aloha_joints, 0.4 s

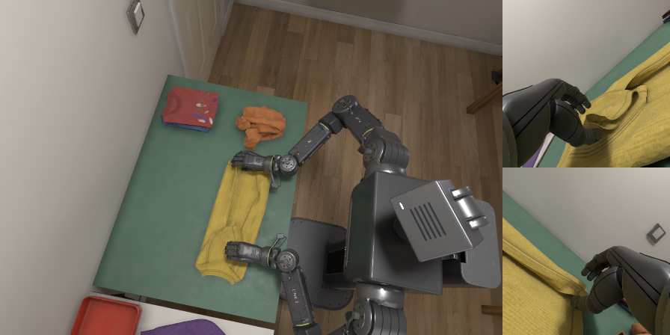R joints 15 58 -58 118 -38 -53 96, 487 -225 35, 60 0 -80, 80 0 60, 35, tips 13 15 105, 18 63 105, 4 63 105, -11 63 102, -23 65 91. L joints 7 32 -58 122 -45 -68 74, 437 79 38, 57 0 -82, -82 0 -57, 35, tips 13 -15 104, 18 -63 105, 3 -62 105, -11 -63 102, -24 -64 92. Torso joints 708. Base. Camera 428 200 1155, 1 -36 -93, -98 -20 7
[0.124, 0.554, -1.020, 2.131, -0.781, -1.193, 1.293, 0.43, 0.013, -0.015, 0.104, 0.018, -0.063, 0.105, 0.003, -0.062, 0.105, -0.011, -0.063, 0.102, -0.024, -0.064, 0.092, 0.258, 1.007, -1.017, 2.066, -0.668, -0.933, 1.674, 0.43, 0.013, 0.015, 0.105, 0.018, 0.063, 0.105, 0.004, 0.063, 0.105, -0.011, 0.063, 0.102, -0.023, 0.065, 0.091, 0.708, 0.000, 0.000, 0.000]

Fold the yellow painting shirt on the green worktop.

[0.071, 0.555, -1.011, 2.170, -0.811, -1.202, 1.277, 0.43, 0.012, -0.016, 0.104, 0.018, -0.063, 0.105, 0.003, -0.062, 0.106, -0.011, -0.063, 0.103, -0.023, -0.064, 0.092, 0.261, 1.043, -1.023, 2.127, -0.567, -0.961, 1.618, 0.43, 0.013, 0.016, 0.105, 0.017, 0.064, 0.105, 0.003, 0.063, 0.105, -0.010, 0.063, 0.102, -0.023, 0.065, 0.091, 0.708, 0.000, 0.000, 0.000]
